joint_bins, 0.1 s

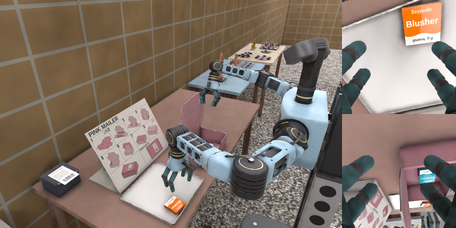R joints 84 52 -68 85 105 -94 -137, 527 -218 184, 0 40 -92, -99 13 6, 53, tips 19 -35 131, 19 35 131, -19 34 131, -19 -35 131. L joints 120 77 -121 109 -84 86 98, 430 371 99, 0 -1 -100, 36 93 -1, 71, tips 19 43 131, 19 -44 131, -19 -44 131, -19 44 131. Torso joints 602. Base. Camera 90 1034 789, 43 -78 -46, -88 -48 -2

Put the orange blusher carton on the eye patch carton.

128 128 128 128 128 128 128 123 128 128 128 128 128 128 128 128 128 128 128 128 123 129 128 126 125 124 130 163 128 128 128 128 128 128 128 128 128 128 128 128 128 128 128 128
